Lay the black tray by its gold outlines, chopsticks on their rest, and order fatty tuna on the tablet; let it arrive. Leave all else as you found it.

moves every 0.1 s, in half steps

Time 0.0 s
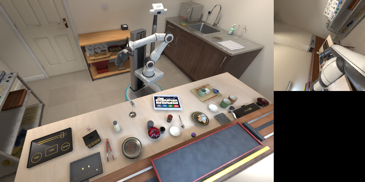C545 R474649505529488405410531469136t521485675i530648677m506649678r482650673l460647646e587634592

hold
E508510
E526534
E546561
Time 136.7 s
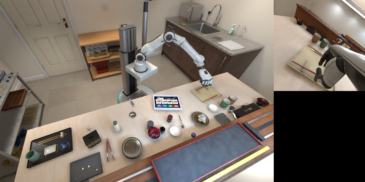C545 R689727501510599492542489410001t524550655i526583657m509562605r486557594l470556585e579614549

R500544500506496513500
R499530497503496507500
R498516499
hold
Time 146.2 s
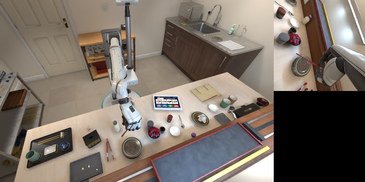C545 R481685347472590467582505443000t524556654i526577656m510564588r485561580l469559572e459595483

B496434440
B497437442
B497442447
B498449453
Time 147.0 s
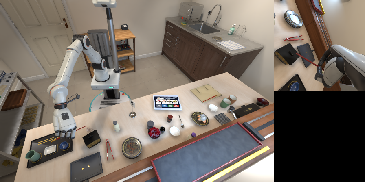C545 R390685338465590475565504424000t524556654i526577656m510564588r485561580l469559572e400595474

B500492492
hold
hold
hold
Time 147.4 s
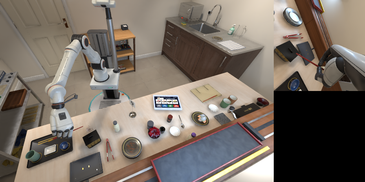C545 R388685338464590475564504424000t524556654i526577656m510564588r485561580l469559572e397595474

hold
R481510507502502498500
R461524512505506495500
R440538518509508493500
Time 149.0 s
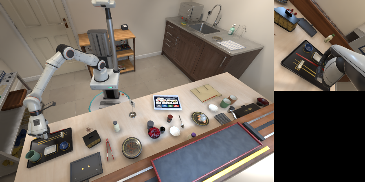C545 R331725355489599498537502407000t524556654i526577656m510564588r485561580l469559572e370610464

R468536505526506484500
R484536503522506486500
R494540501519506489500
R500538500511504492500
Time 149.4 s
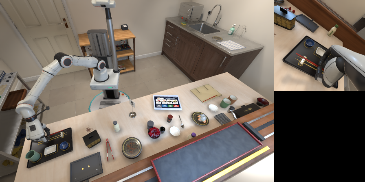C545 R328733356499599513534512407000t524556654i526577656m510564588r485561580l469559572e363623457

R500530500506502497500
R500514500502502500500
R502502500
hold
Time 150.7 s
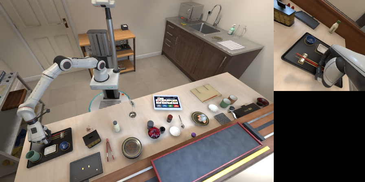C545 R327740356501599515533514407000t524556654i526577656m510564588r485561580l469559572e361628454

R502506502
R500508502
R500508502
R502508502
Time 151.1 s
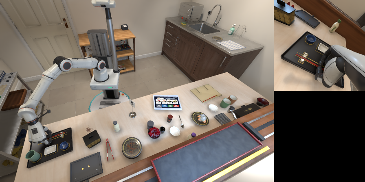C545 R327742356500599515533514407000t524556654i526577656m510564588r485561580l469559572e360629454

R502506502
R500496502
hold
hold
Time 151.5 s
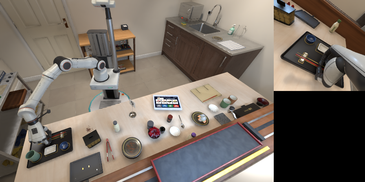C545 R327742356500599515533514407000t524556654i526577655m510564588r485561580l469559572e360629454

hold
R502498502
hold
R503500504
R503502504500498500500
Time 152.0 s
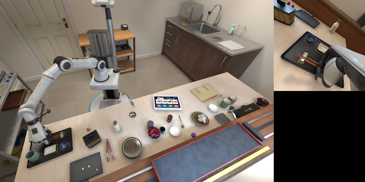C545 R327742356500599515533514407000t524556654i526577655m510564588r485561580l469559572e360629454

R503504504
R502498502
hold
hold
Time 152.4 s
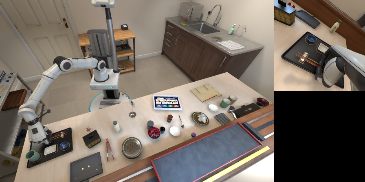C545 R327742357500599515534514407000t524556653i526577655m510564588r485561580l469559572e360629454

R500498502
hold
hold
R502500502
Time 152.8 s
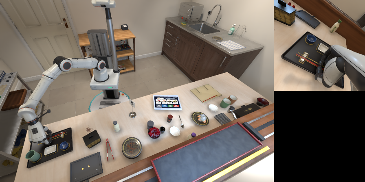C545 R327742357500599516534514407000t524556653i526577655m510564588r485561580l469559572e360629454

R503504504498500500500
R500498502500500500500
R500496502500500500500
hold
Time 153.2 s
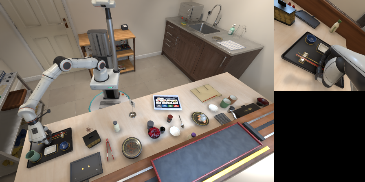C545 R327742357500599515534514407000t525556653i526577655m510564588r485561580l469559572e360629454

Rt500502500i500498500m500500501
Rt501502500m500499503r500500502l501499502
Rm500499505r500499503l501499503
Rm500500503
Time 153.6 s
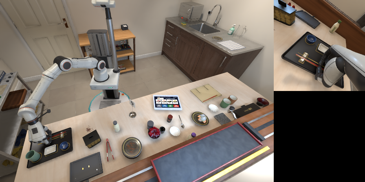C545 R327742357500599515534514407000t524556654i526577656m510563591r486560581l469559574e360629454

Rt500501500i500499500m499500500r500500499l501500500
Rt499500500i500500499m500500497r500501498l500501498
Rt500499500i500501500m500500497r500501498
Rt500498500i500502500
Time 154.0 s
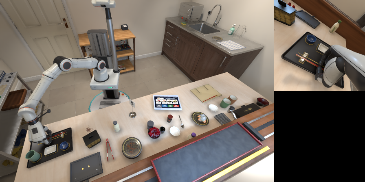C545 R327742357500599515534514407000t524555654i526578656m509563590r486560581l469559573e360629454

Rt500497500i499503500
Rt500496500i499503500
Ri499503500m500500502r500499501l500499501
Ri500502500m500499508r500497504l501497504
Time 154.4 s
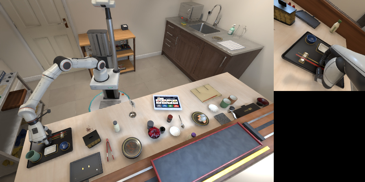C545 R327742357500599515534514407000t524551654i526582656m509563590r486560581l469559573e360629454

Rm500499508r500496505l500499504
Rt500500501m500500504r500499509l501498508
R502488502t500500501m500500503r500500507
R502470502m500500503r500501505l501499505
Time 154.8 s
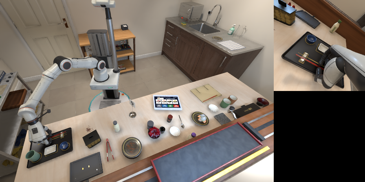C545 R327741357500599515534514407000t524551655i526583656m509562598r486557591l469556582e361629454

R507448503500508498500r500500503
R516432501502518498500m499500503l500500502
R533426503504528497500m499500503
R551424504504534497500m500500503
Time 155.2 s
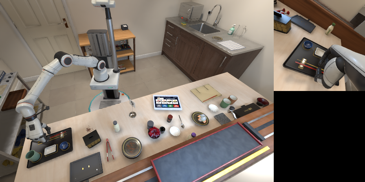C545 R331728357504599516522514404000t524551655i526583656m509562602r486557594l469556585e365619458

R564430506504536497500m500500503l501500500
R570438505503536495500m500500503
R570446507503536495500
R566450508503536495500
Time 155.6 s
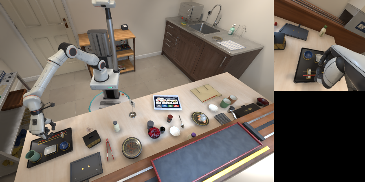C545 R345715358512598515495516401000t524551655i526583656m509561605r486557594l470556585e376606466

R568450507503536495500
R568454505503536495500
R568456505501536496500
R568456507501536496500
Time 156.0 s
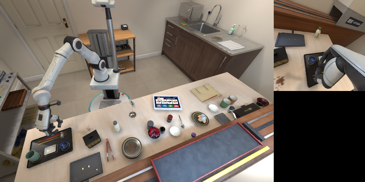C545 R358707359519597512472517406000t524551655i526583656m509561605r486557594l470556585e386598474

R566458508501536494500
R568460507501536494500
R566464508501536496500
R568464507501536496500
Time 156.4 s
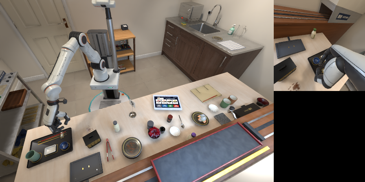C545 R373698360526597505448518417000t524551655i526583656m509561605r486557594l470556585e394592481

R570464509501536496500
R570466509499536496500
R572468509499536494500
R572470509499536494500
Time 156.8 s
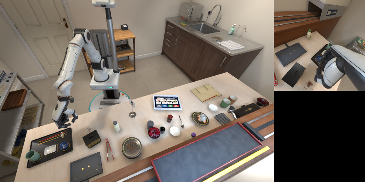C545 R388691361529595496427520434000t524551655i526583656m509561605r486557594l470556585e400589487

R574472508499536496500
R579472510499536496500
R580474510499536496500
R583476511497536496500
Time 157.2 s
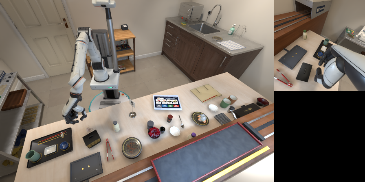C545 R405684362530594485413521456000t524551655i526583656m509561605r486557594l470556585e406588489

R589478510497536496500
R589480510497534494500
R586484509499532496500
R580486510499530496500
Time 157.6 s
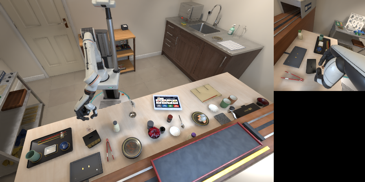C545 R423680364527593474405523480000t524551655i526583656m509561605r486557594l470556585e412589488

R568490507499524496500
R556494507500518498500
R537496504500510498500
R516498501500504498500
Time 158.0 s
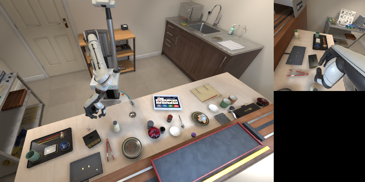C545 R438678365523592468403523497000t524551655i526583656m509561605r486557594l470556585e417591485

R500498502
hold
hold
hold
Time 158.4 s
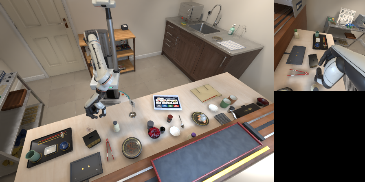C545 R438678365524592468403524497000t524551655i526583656m509561605r486557594l470556585e417591484

hold
B499503500
B497507500
B496512499
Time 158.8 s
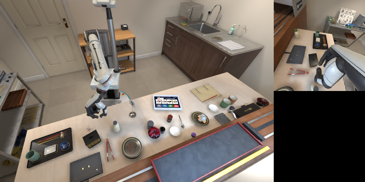C545 R440678366524592468403524497000t524551655i526583656m509561605r486557594l470556585e418591485

B494518499
B492523499
B490527499
R500498502 B489531499
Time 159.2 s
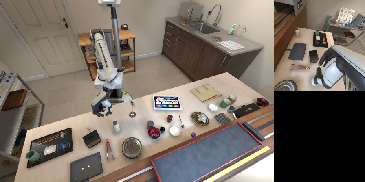C545 R450678369524592468403524497000t524551655i526583656m509561605r486557594l470556585e427591488

B488536498
B486540498
B484544498
B483548498
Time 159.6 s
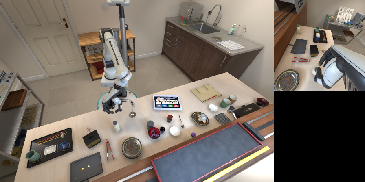C545 R467678376524592468403524498000t524551655i526583656m509561605r486557594l470556585e444591494

B482552498
B481555498
B480557497
B479561497
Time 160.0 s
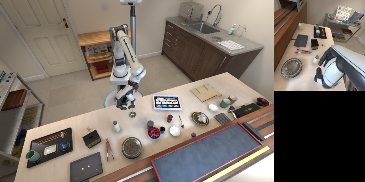C545 R489678384523592468403524499000t524551655i526583656m509561605r486557594l470556585e467591503

B478562497
B477566497
B476567497
B476568497
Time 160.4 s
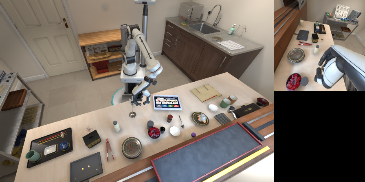C545 R517678394523592468403524500000t524551655i526583656m509561605r486557594l470556585e495591513

B476569497
B475571497
B475572497
B475571497
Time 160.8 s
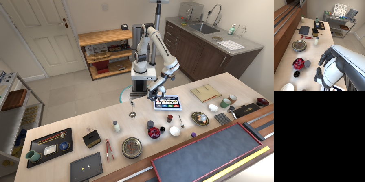C545 R542678403523592468403524500000t524551655i526583656m509561605r486557594l470556585e525591523

B475571497
B475570497
B476569497
B476568497
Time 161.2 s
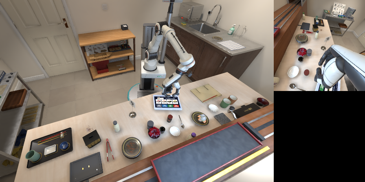C545 R574678414522592467403524501000t524551655i526583656m509561605r486557594l470556585e555591533

B476567497
B477564498
B479562498
B480560497
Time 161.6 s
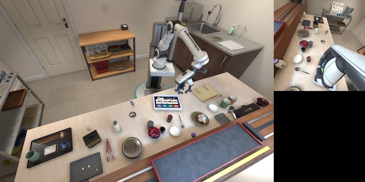C545 R598678421522592467403524502000t524551655i526583656m509561605r486557594l470556585e583591542

B480556497
B481553498
B482550498
B484546498
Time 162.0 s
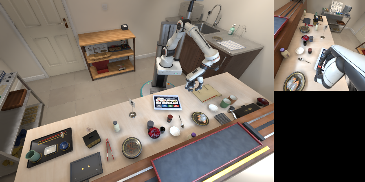C545 R623678429522592467403524503000t524551655i526583656m509561605r486557594l470556585e606591549

B485542498
B487538498
B488534498
B490529499
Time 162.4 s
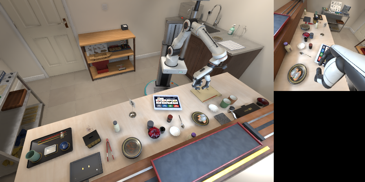C545 R638678434522592467403524503000t524551655i526583656m509561605r486557594l470556585e623591554

B491525499
B493520499
B495515499
B497510500
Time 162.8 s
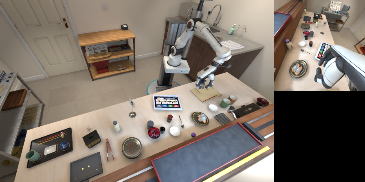C545 R646678436522592467403524504000t524551655i526583656m509561605r486557594l470556585e632591557

B498505500
hold
hold
hold
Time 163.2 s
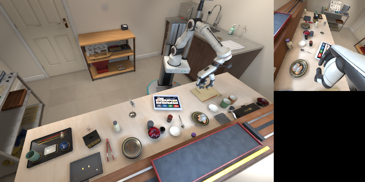C545 R646678437522592467403524504000t524551655i526583656m509561605r486557594l470556585e633591557

hold
R515510511502506502500
R532526522502514502500
R550542532505522503500
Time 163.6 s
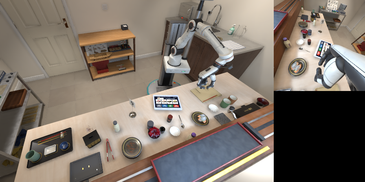C545 R650680439520592467403524509000t524551655i526583656m509561605r486557594l470556585e635592556

R558548538505526503500
R567556540504530499500
R569558544501534496500
R567556542501536494500
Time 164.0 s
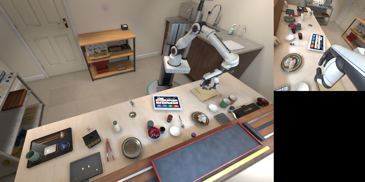C545 R665694448511593465409524534000t524551655i526583656m509561605r486557594l470556585e643597551

R565556543500536492500
R563556541502534489500
R563554541503534487500
R560550538505532485500
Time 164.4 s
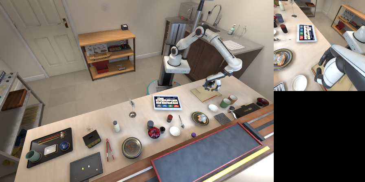C545 R679706456508593463423529557000t524551655i526583656m509561605r486557594l470556585e650602547

R558550538506530482500
R557550536508530482500
R557548534512528483500
R552542529520524489500
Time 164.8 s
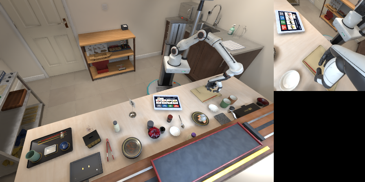C545 R691716463509594466439532573000t524551655i526583656m509561605r486557594l470556585e655607542

R544534521528518496500
R534534513529516502500
R522536507528514504500
R509538502521512503500
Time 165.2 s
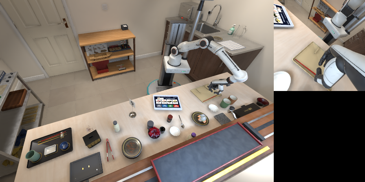C545 R698724468504599485450515585000t524551655i526583656m509561605r486557594l470556585e662622532

R502538498516512500500
R498534498510510500500
R498530498506508499500
R498516500
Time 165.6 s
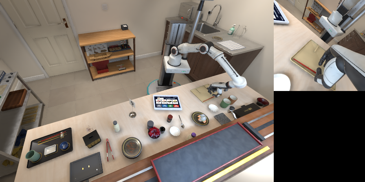C545 R699732468502600494456506590000t524551655i526583656m509561605r486557594l470556585e664632526

hold
hold
R498496500500500500500
hold
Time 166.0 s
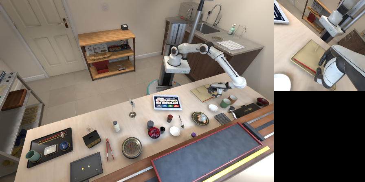C545 R699733468502600494457506590000t524551655i526583656m509561605r486557594l470556585e664632526

Rt495511505
Rt495510506
Rt496512504
Rt499510502
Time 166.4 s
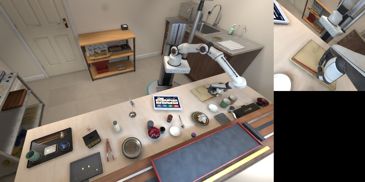C545 R699733467502600494457506590000t519563661i526583656m509561605r486557594l470556585e664632525

Rt500506503
Rt500502503
Rt499500504i500499500
Rt499499503
Rt499498503
Rt499498503
Rt499498503
Rt499498503
Rt499498502
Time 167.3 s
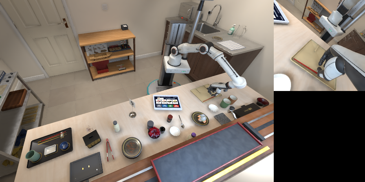C545 R699733467502600494457506590000t516563670i526583657m509562605r486557594l470556585e664632525

R500498498498500498500t499498502
R500500492493500495500t500498502
R499500488488500494500t500498501
R499500488488500494500t500498501
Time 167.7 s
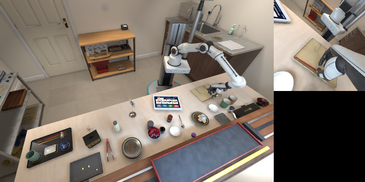C545 R699733465505599489457512589000t516560672i526583657m509562605r486557594l470556585e663630526

R500498492493500495500t499498501
hold
Rt500501500
Rt500499500
hold
Rt500500499
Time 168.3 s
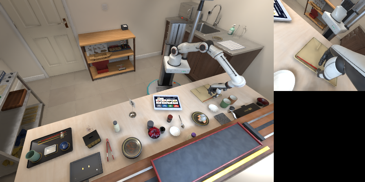C545 R699733464506599487457515589000t515557673i526583657m509562605r486557594l470556585e663629527

Rt501502499
R496498501
Rt500501500
hold
R498498502t500499501
Rt500499501
hold
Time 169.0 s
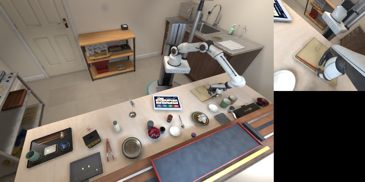C545 R699733464506599487457515589000t515558673i526583657m509562605r486557594l470556585e662629527

R498502502
R498506502
R498508502t500499500
R498506500t499499500
